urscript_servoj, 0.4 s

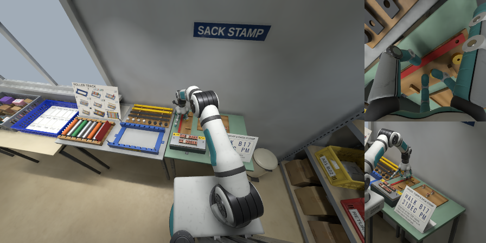R joints -14 63 65 0 52 116, 717 162 33, 0 -1 -100, -20 -98 1, 31, tips 0 -27 133, 112 -37 130, 13 18 131, -13 17 131, -112 -36 130. Torso joints 731. Base. Camera 20 185 851, 62 -2 -78, -3 -100 0
servoj([-0.2426, 1.0966, 1.1347, -0.0050, 0.9113, 2.0206])
rq_move(205)
set_thumb([0.000, -0.027, 0.133])
set_index([0.112, -0.037, 0.130])
set_middle([0.013, 0.018, 0.131])
set_ring([-0.013, 0.017, 0.131])
set_little([-0.112, -0.036, 0.130])
set_torso([0.731])
set_base([0.000, 0.000, 0.0000])

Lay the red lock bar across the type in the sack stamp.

servoj([-0.2385, 1.1373, 1.1165, 0.0048, 0.8877, 2.0017])
rq_move(206)
set_thumb([0.000, -0.023, 0.132])
set_index([0.114, -0.036, 0.129])
set_middle([0.013, 0.019, 0.133])
set_ring([-0.013, 0.019, 0.133])
set_little([-0.113, -0.037, 0.129])
